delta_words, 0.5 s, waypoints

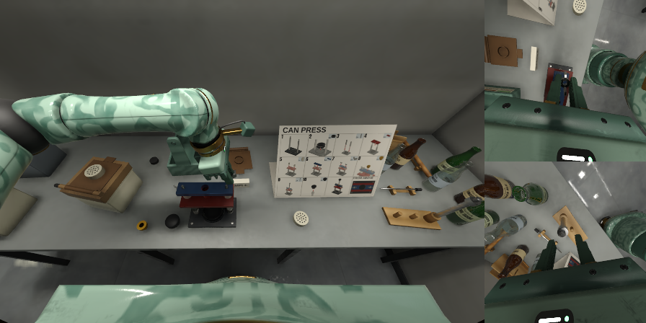R 708 415 218, -1 100 -1, -50 -1 -87, 38. L -35 376 247, 26 97 -1, -2 -1 -100, 16. Base. Head 0 52. Camera 1427, 0 78 62, 100 0 0

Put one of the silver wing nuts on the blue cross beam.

R up 1 L left 1 down 15 tipaway 0 close 16 B500500500
